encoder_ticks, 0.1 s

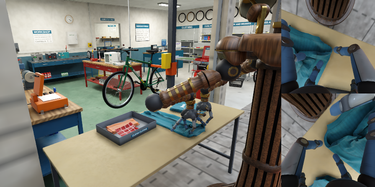R joints 49 67 -119 132 54 -86 90, 408 -112 71, 0 0 -100, 100 1 0, 56, tips 0 -38 179, 145 0 158, 0 38 179, -146 0 158. L joints 49 67 -120 133 53 -86 66, 397 113 71, 0 0 -100, -91 42 0, 57, tips 0 38 179, 146 0 158, 0 -38 179, -146 0 157. Torso joints 423. Base. Camera -369 1278 789, 72 -63 -29, -66 -75 -3
2603,2813,695,3549,2660,1070,3069,56,0,-38,179,145,0,158,0,38,179,-146,0,158,2608,2812,684,3565,2653,1066,2804,57,0,38,179,146,0,158,0,-38,179,-146,0,157,423,0,0,2048

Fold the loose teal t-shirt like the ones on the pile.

2602,2795,675,3528,2635,1080,3074,57,0,-39,179,146,0,157,0,38,179,-146,0,157,2606,2795,661,3544,2626,1082,2801,57,0,38,179,146,0,157,0,-39,179,-146,0,158,423,0,0,2048
